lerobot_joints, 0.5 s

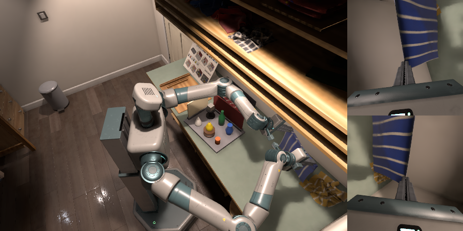R joints 79 36 -69 97 38 -67 -37, 850 -169 294, 84 13 -53, 52 7 85, 2. L joints 89 16 -84 94 31 -89 -7, 818 39 294, 84 12 -53, -52 -8 -85, 2. Torso joints 650. Base. Camera 271 -684 1318, -8 66 -75, 99 -1 -11
{"right_j1.pos": 79.1, "right_j2.pos": 35.6, "right_j3.pos": -68.8, "right_j4.pos": 97.1, "right_j5.pos": 37.9, "right_j6.pos": -67.3, "right_j7.pos": -36.6, "right_grip.pos": 2, "left_j1.pos": 88.8, "left_j2.pos": 16.2, "left_j3.pos": -83.8, "left_j4.pos": 93.6, "left_j5.pos": 31.1, "left_j6.pos": -89.5, "left_j7.pos": -7.1, "left_grip.pos": 2, "t1.pos": 650.0, "forward.pos": 0.0, "left.pos": 0.0, "turn_left.pos": 0.0}

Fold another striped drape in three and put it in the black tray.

{"right_j1.pos": 79.5, "right_j2.pos": 35.1, "right_j3.pos": -69.0, "right_j4.pos": 96.9, "right_j5.pos": 37.9, "right_j6.pos": -68.3, "right_j7.pos": -36.4, "right_grip.pos": 2, "left_j1.pos": 88.7, "left_j2.pos": 16.5, "left_j3.pos": -83.8, "left_j4.pos": 93.9, "left_j5.pos": 31.1, "left_j6.pos": -89.5, "left_j7.pos": -7.1, "left_grip.pos": 3, "t1.pos": 650.0, "forward.pos": -12.5, "left.pos": 48.1, "turn_left.pos": 1.8}
